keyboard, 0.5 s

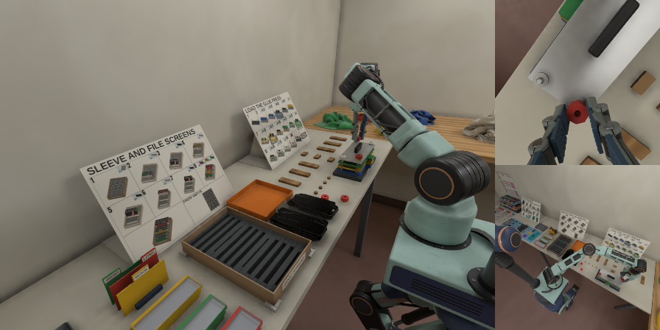R 490 426 1139, 0 100 1, -95 0 -30, 25. Base. Camera 1360, -2 44 90, 100 5 0

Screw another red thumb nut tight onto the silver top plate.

> q7 z13
